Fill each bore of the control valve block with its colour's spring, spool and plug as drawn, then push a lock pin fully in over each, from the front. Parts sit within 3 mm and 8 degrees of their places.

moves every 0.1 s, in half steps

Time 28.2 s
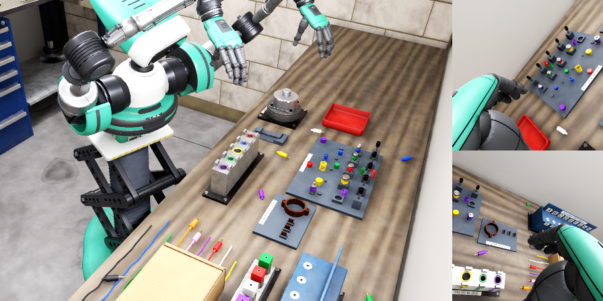C535 R510625522500600500566500425096t515488623i521606624m504606625r487607622l472604602e426612503 L579635598500600499433501574096t515512623i521394624m504394625r487393622l472396602e533647667

hold
Lm500502500
Li498500500m500519499r500511501l500502501
Li496500500m500544485r500542494l502524507
Li495500500m502555462r502563467l506554496
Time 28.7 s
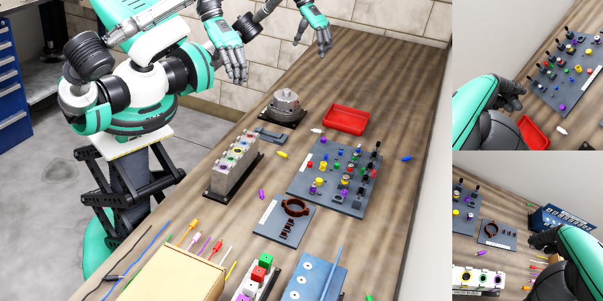C535 R510625522500600500566500425096t515488623i521606624m504606625r487607622l472604602e426612503 L579635598500600499433501574085t515512623i518395624m504429617r487424620l473412608e533647667

Lm502540457r503550448l507560468
Li498500500m502517470l505537455
Ll501511465
Lm500501494l500500486
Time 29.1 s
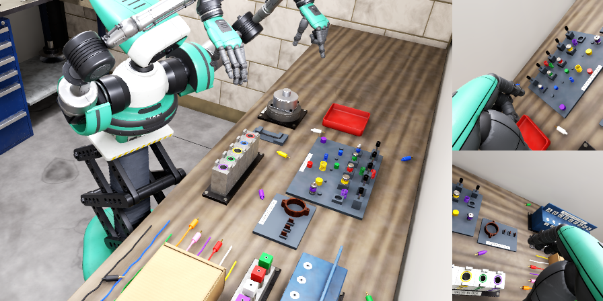C535 R510625522500600500566500425096t515488623i521606624m504606625r487607622l472604602e426612503 L579635598500600499433501574071t515512623i515395624m506457579r490461571l478462564e533647667

Lm500500495r500499495l500499494
B502503506
Lr500500498 B506512521
Lr500500499 B510522539
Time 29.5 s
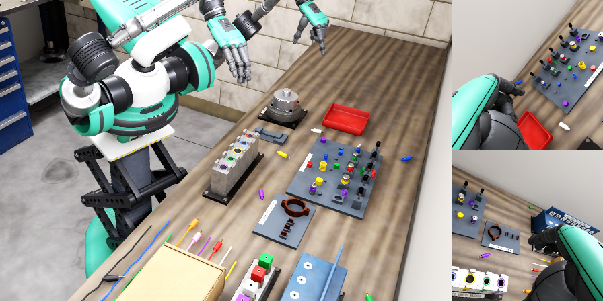C535 R514625525501600500569500428096t515488623i521606624m504606625r487607622l472604602e430612503 L580634604501600500430501572072t515512623i515394624m506457574r490460567l479461560e533647670

B512528550
B511527548
B509520535
R489496496 B504509516
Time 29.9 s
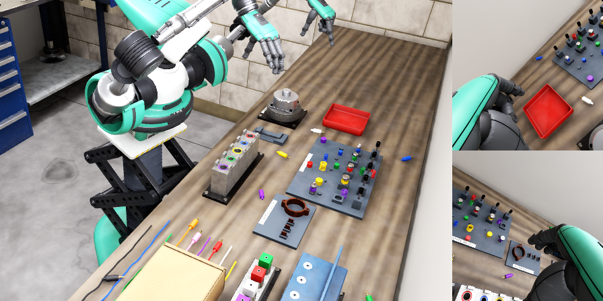C535 R536626542499600499577500437096t515488623i521606624m504606625r487607622l472604602e453612508 L591636628500600498422501563072t515512623i515394624m506457574r490460566l479461560e533647687

hold
L487492490
hold
hold
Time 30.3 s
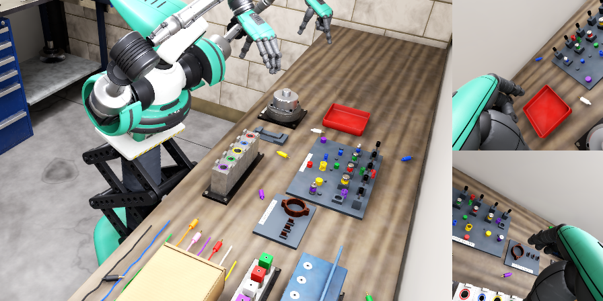C535 R533625540500600500577500436096t515488623i521606624m504606625r487607622l472604602e453612508 L588635626501600499422501563072t515512623i515394624m506457574r490460566l479461560e533647687

hold
hold
hold
hold
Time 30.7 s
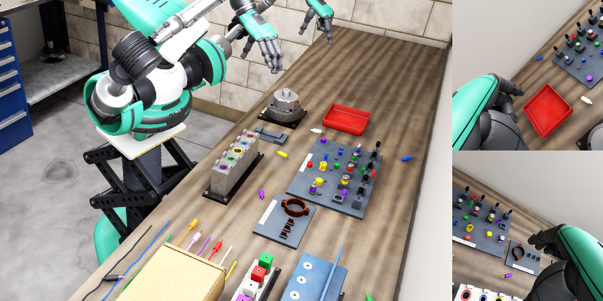C535 R534625541500600500577500436096t515488623i521606624m504606625r487607622l472604602e454612509 L589635627500600499422501563072t515512623i515394624m506457574r490460566l479461560e533647688

hold
hold
hold
L505504502498500501500
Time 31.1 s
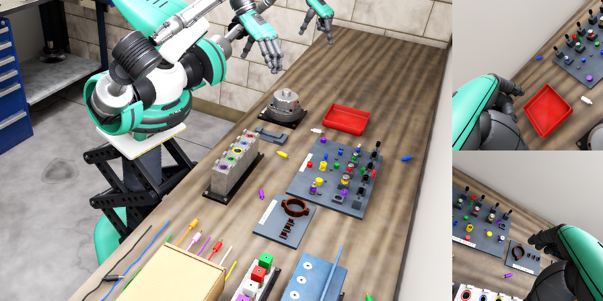C535 R534625541500600500577500436096t515488623i521606624m504606625r487607622l472604602e453612508 L589635627500600499422501563072t515512623i515394624m506457574r490460566l479461560e533647688

L511508506494498502500
L521516509491498506500e507518501
L530526510488498507500e508524503
L538534508484498509500e513532501
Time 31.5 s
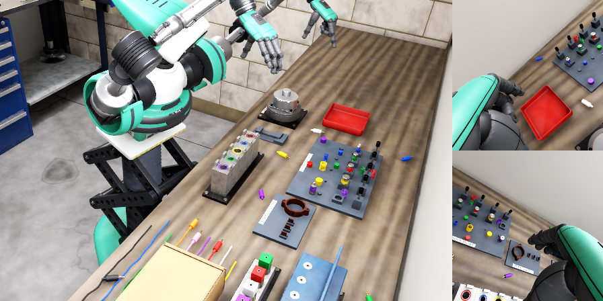C535 R534625541500600500577500436096t515488623i521606624m504606625r487607622l472604602e453612508 L594640628496600492421502562072t515512623i515394624m506457574r490460566l479461560e534651688

L543540506483498511500e520540496
L549550500482500514500e528542489
L555558487482500514500e531548485
L556562473481502512500e536546481
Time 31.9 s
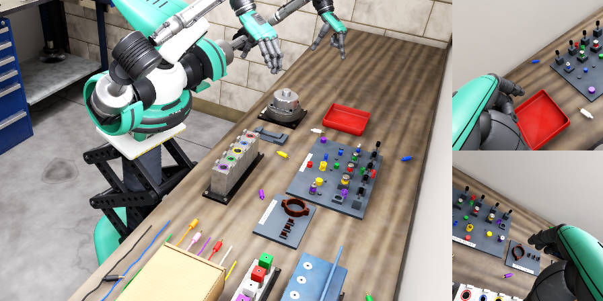C535 R534625541500600500577500436096t515488623i521606624m504606625r487607622l472604602e453613508 L605650626486597478421503561072t515512623i515394624m506457574r490460566l479461560e540660686

L556564458484504513500e538546472
L554566442486506512500e545542462
L551564423487508512500e547532455
L545560409492512507500e547522446
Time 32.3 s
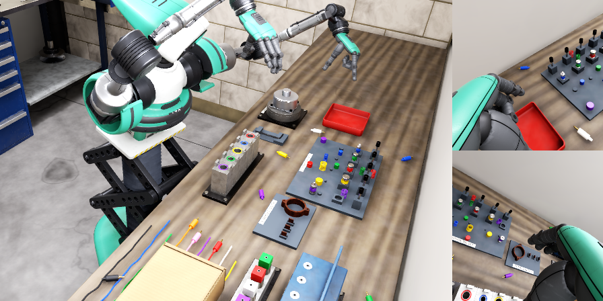C535 R534626541500600500577500436096t515488623i521606624m504606625r487607622l472604602e453612508 L615664612476592470425502566072t515512623i515394624m506457574r490460566l479461560e548668678

L540552396496512506500e548514438
L533542388501512502500e543502435
L523532385504514499500e538492433
L517520387508514493500e536482429
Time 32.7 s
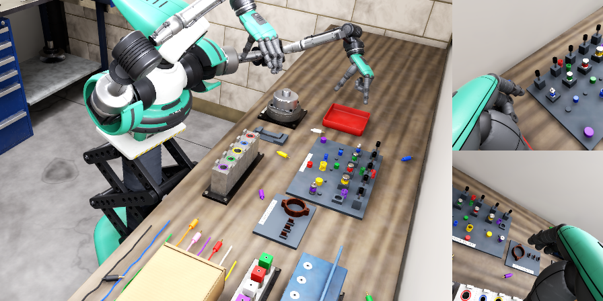C535 R534625541500600500577500436096t515488623i521606624m504606625r487607622l472604602e453612508 L621672589472592474432500573072t515512623i515394624m506457574r490460566l479461560e558669664

L512512392511512489500e529474432
L510504401514510486500e523466435
L508494413515508483500e517458439
L507486426514506481500e511456446
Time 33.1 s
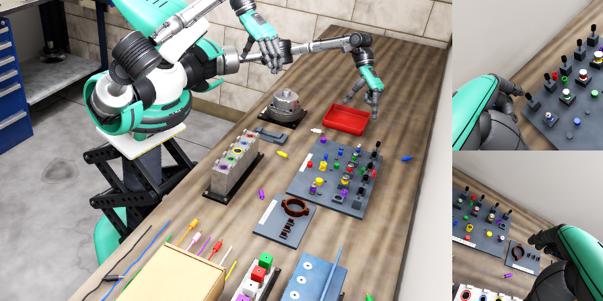C535 R534625540500600500577500436096t515488623i521606624m504606625r487607622l472604602e453612508 L624673571478596484437498578072t515512623i515394624m506457574r490460566l479461560e564662649

L510480438513504480500e505458453
L510478451513502480500e503454458
L508476462514502481500e500458461
L508476471512500482500e499468470
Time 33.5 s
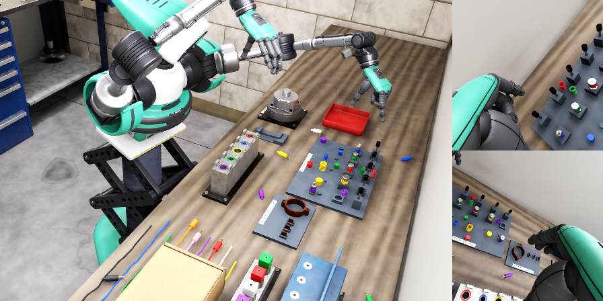C535 R534625540500600500577500436096t515488623i521606624m504606625r487607622l472604602e454613508 L626668560493600496439499579072t515512623i515394624m506457574r490460566l479461560e564653640

L507478480509500486500e495472476
L506484487506500489500e495480487
L503488492503500492500e498486490
L501494497e497492499
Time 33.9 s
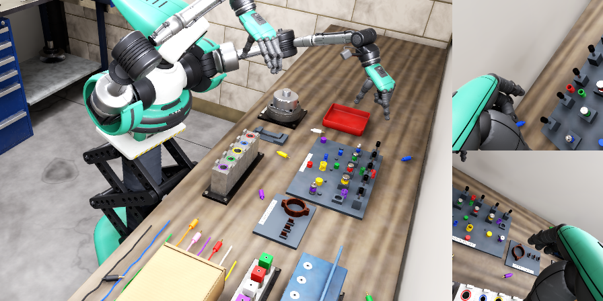C535 R534625541500600500577500436096t515488623i521606624m504606625r487607622l472604602e453612508 L628665557500600500439500579072t515512623i515394624m506457574r490460566l479461560e563649636

Le500498500
hold
hold
R484498483 L498512501500494500500t500499500i500501500
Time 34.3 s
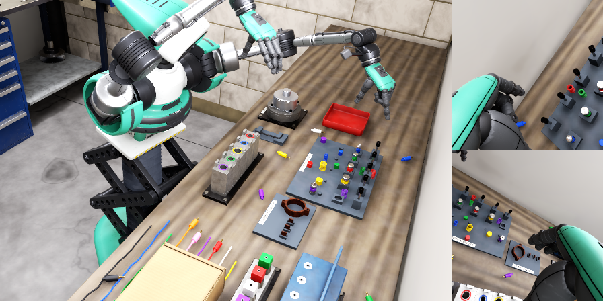C535 R534625540500600500577500436096t515488623i521606624m504606625r487607622l472604602e453612508 L628665557500600500438500579072t515512623i515395624m506457574r490460566l479461560e563648636

R467498461 L498526501500490500500t500494502i500506502
R449498437 L498536501500486500500t500489501i500511501
R438498421 L498536501500486500500t500485501i500515501
R432498415 L498538501500486500500i500512500
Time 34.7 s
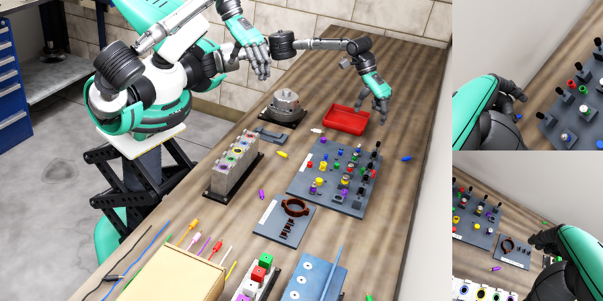C535 R523625527500600500577500436096t515488623i521606624m504606625r487607622l472604602e444615499 L628672558500600500431500572050t515498625i515409626m506457574r490460566l479461560e564651639

R432500415 L498538501500486500500t500490500i500511500
R432500415e428528454 L498538501500484500500t500488500i500512500
R433498415 L499538503500484500500t500488500i500511500
R432496415 L498538501500486500500t500490500i500511500
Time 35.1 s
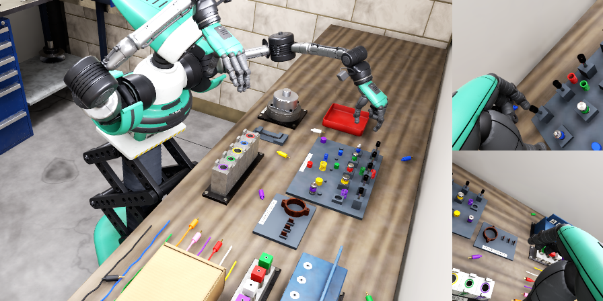C535 R508625509500600500577500436096t515488623i521606624m504606625r487607622l472604602e429622488 L628681558500600500423500564030t515485625i515423626m506457574r490460566l479461560e564654642

R432498415 L498538501500486500500t500491500i500511500
R432498415 L499538503500484500500t500491500i500505500e499502509
R434498417 L499538503500484500500t500499500
R437498424 L499536503498488501500t501492498i501512497m500500499r500500499l500500499
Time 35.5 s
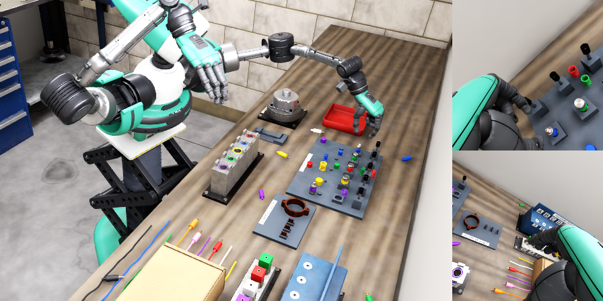C535 R494625491500600501577500436096t515488623i521606624m504606625r487607622l472604602e417630482 L627689558500600500417500555019t515478625i516430626m506457574r490460566l479461560e564655644

R445500434e451528492 L498538501500492500500t500498500i500503500m500499500r499500500l501500500
R462500453 L498534501500496500500t500494499i500505499r500500499
R475498471 L498528501500498500500t501485496i501511496m500500498r500500498l500500498
R488498487 L501516502t500499500i499500500m500500501r501500500l499500500
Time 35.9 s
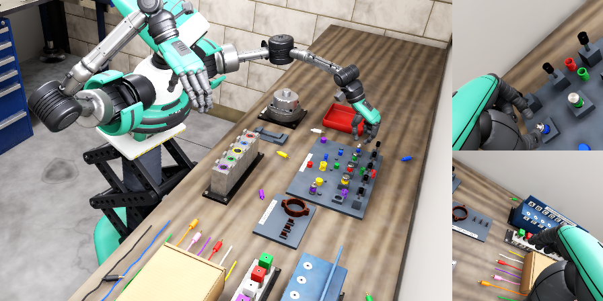C535 R486625482500600500577501437096t515488623i521606624m504606625r487607622l472604602e409635481 L627695558500600500415500553002t516466622i516442623m506456573r490460565l479461558e564657645

Lt499504501i499493502m500500501r500500501l500500501
hold
hold
hold
hold
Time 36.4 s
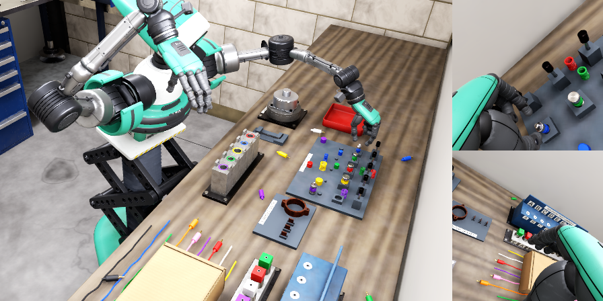C535 R486625482500600500577501436096t515488623i521606624m504606625r487607622l472604602e409635481 L627696558500600500415500553014t515473624i515433626m506456574r490460566l479461560e564658645

L498516501t500495500i500505500
L497532499t500495500
L498530501i500506500
L500516500t500496500i500506500
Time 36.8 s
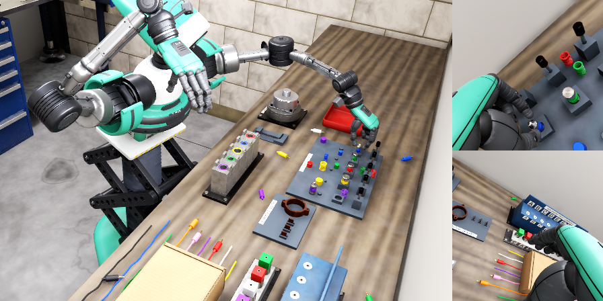C535 R486625482499600500577501436096t515488623i521606624m504606625r487607622l472604602e409635481 L627700558500600500415500553007t515469624i515438626m506456574r490460566l479461560e564659645

L500506500i500506500
Lt500497500i501506500
Lt500499500i500503499
Lt501495498i501507497m500500499r500500499l500500499
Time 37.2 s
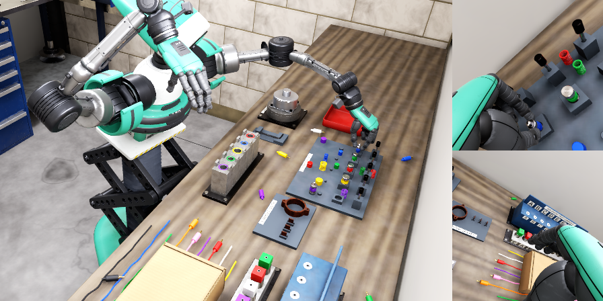C535 R486625482500600500577501436096t515488623i521606624m504606625r487607622l472604602e409635481 L627701558500600500415500553003t515467625i516442626m506456574r490460566l479461560e564660645

Lt501490497i502510496m500500497r500500497l500500497
Lt501488496i502511496l501500497
L498494501m500500497r500500497
L498476501m500500497r500500497l501499497
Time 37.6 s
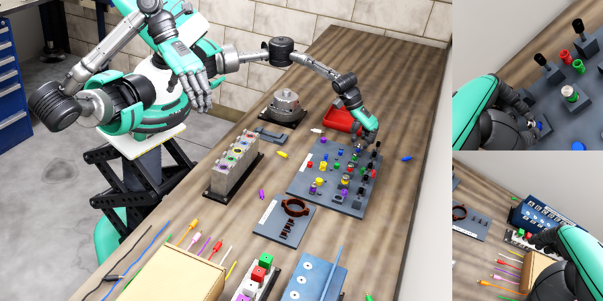C535 R486625482500600500577501436096t515488623i521606624m504606625r487607622l472604602e409635481 L627701558500600500415500553002t515466624i516443625m506456571r490460563l479461557e564660645

L493458499500502500500m500500497
L469452493500512500500m500500497r500500497l500500498
L440456485500524500500m500500497r500500497l500500498e494486517
L416466480500532500500e491484525
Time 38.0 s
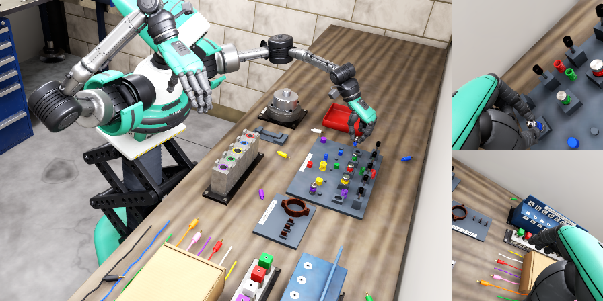C535 R486625482500600500577501436096t515488623i521606624m504606625r487607622l472604602e409635481 L621693556500600500420500560002t515466624i516443625m506456568r490460560l479460554e564657647

L405472478500536500500m500500497r500499498l500499498e491494527
L398474476498538501500e493496525
L396480477501538502500m500500497r500499498l500499498
L398476476501540502500
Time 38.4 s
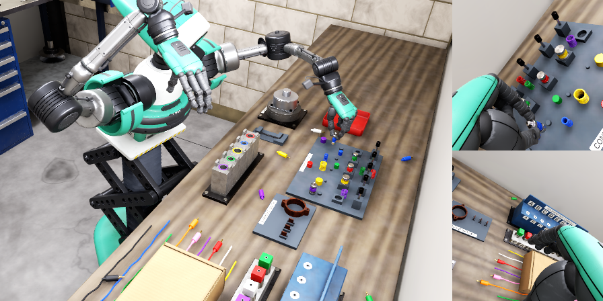C535 R486625482500600500577501436096t515488623i521606624m504606625r487607622l472604602e409635481 L600687552501600500438501579002t515466624i516443625m506456564r490459557l479459552e562656652

L398478476501540502500
L398478476499540503500t502489497m500499499r499498499l500499500
L397476474499540503500
L398476476501538502500e500488489
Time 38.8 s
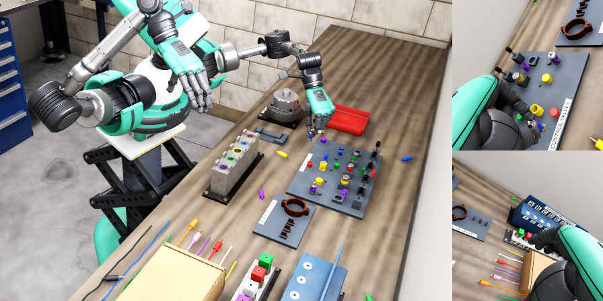C535 R486625482500600500577501436096t515488623i521606624m504606625r487607622l472604602e409635481 L579683547501600500463501593002t515466624i516443625m506455563r490458556l478458551e562655652

L398478476501538502500e500484485
L398478476501538502500e503484480
L398478476501540502500e505490474
L400476476498540501500e504488468
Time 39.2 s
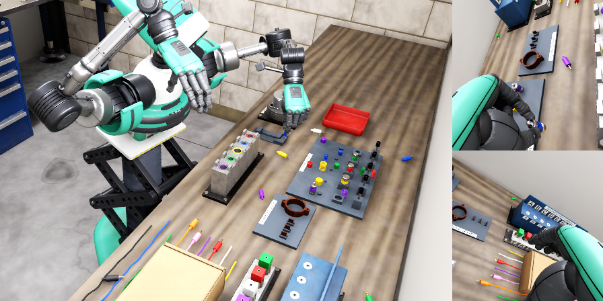C535 R486625482500600500577501436096t515488623i521606624m504606625r487607622l472604602e409635481 L557678542501600500491500600002t516466624i516443625m506455563r490457556l478458551e562652648

L400478476498538501500e504486462
R500498500 L400476476498538501500e503482458
L400480477501538502500e502482452
L417496482501532502500
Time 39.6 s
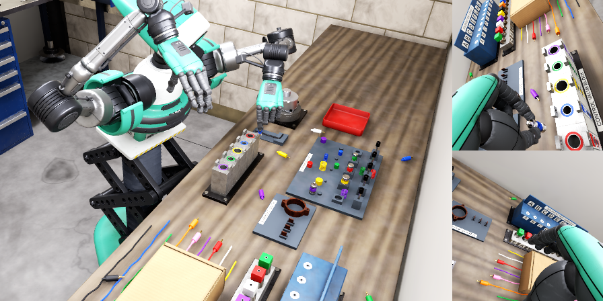C535 R486625482499600500577501436096t515488623i521606624m504606625r487607622l472604602e409635481 L536674537501600500519500598002t516466624i516443625m506455563r490457556l478458551e563649639

L438514486501524502500
L467526492
L488526498498504501500
L500518500
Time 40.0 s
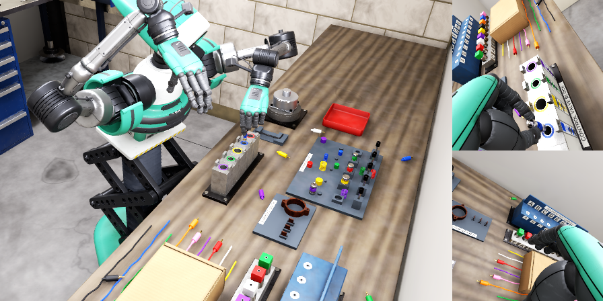C535 R486625482499600500577501436096t515488623i521606624m504606625r487607622l472604602e409635481 L528677535500600500529500596002t516466624i516443625m506455563r490457556l478458551e564650635

L501506502
hold
hold
L498502501
L497508503
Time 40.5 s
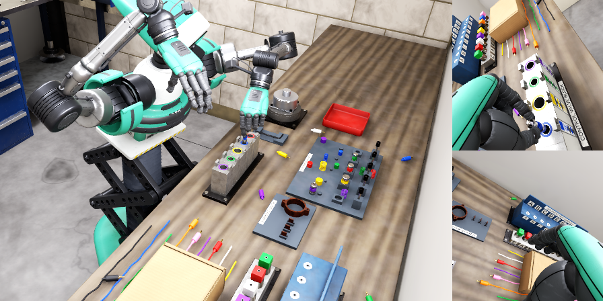C535 R486625482500600500577501436096t515488623i521606624m504606625r487607622l472604602e409635481 L528679535500600500529500596002t516466624i516443625m506455563r490457556l478458551e564650635

L499520503
L501528502
L499532503
L498528501
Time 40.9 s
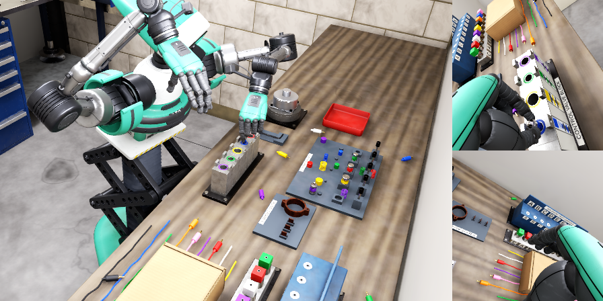C535 R487625482500600500577501436096t515488623i521606624m504606625r487607622l472604602e409635481 L528685536500600500529500596002t516466624i516443625m506455563r490457556l478458551e564653636

L500516500
hold
hold
hold
